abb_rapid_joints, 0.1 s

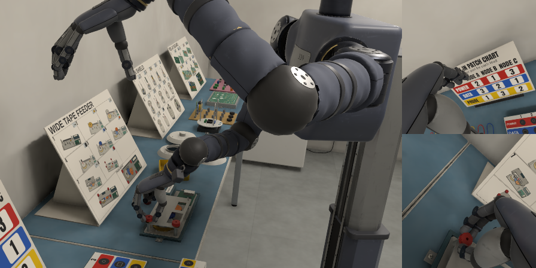R joints 15 10 -53 101 -15 -88 67, 453 -28 51, 0 1 -100, 97 -26 -1, 13, tips 15 33 124, 24 60 124, 6 61 125, -10 42 56, -22 42 51. L joints 92 51 -58 103 70 -98 44, 560 254 503, 0 0 -100, -100 0 0, 96, tips 15 12 123, 21 -106 124, 4 -106 125, -13 -107 122, -28 -104 102. Torso joints 861. Base. Camera 475 1068 699, -12 -93 -35, -99 10 7
T_ROB_R: MoveAbsJ [15.5,10.2,-52.9,101.4,-15.1,-88.0,67.4], vmax, fine, tool0;
T_ROB_R: g_MoveTo 13.0;
T_ROB_R: Set_thumb [14.9,32.6,123.8];
T_ROB_R: Set_index [23.8,60.5,124.4];
T_ROB_R: Set_middle [6.2,60.9,124.7];
T_ROB_R: Set_ring [-10.3,41.9,56.4];
T_ROB_R: Set_little [-21.6,41.5,51.5];
T_ROB_L: MoveAbsJ [91.8,50.9,-57.7,102.8,69.8,-98.0,44.3], vmax, fine, tool0;
T_ROB_L: g_MoveTo 96.0;
T_ROB_L: Set_thumb [15.1,12.0,123.1];
T_ROB_L: Set_index [21.1,-105.7,124.2];
T_ROB_L: Set_middle [4.0,-106.2,125.3];
T_ROB_L: Set_ring [-12.5,-106.9,121.5];
T_ROB_L: Set_little [-28.1,-104.4,102.2];
Set_torso [861.0];
Set_base [0.0,0.0,0.0];

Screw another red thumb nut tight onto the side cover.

T_ROB_R: MoveAbsJ [15.1,-0.2,-49.7,92.7,-25.9,-101.5,84.6], vmax, fine, tool0;
T_ROB_R: g_MoveTo 0.0;
T_ROB_R: Set_thumb [17.1,51.2,117.0];
T_ROB_R: Set_index [22.6,52.4,122.1];
T_ROB_R: Set_middle [6.1,51.1,121.0];
T_ROB_R: Set_ring [-10.5,42.1,56.1];
T_ROB_R: Set_little [-21.2,41.5,51.4];
T_ROB_L: MoveAbsJ [91.6,50.9,-57.7,103.0,69.7,-97.9,44.5], vmax, fine, tool0;
Set_torso [862.5];
Set_base [0.0,-0.1,0.0];
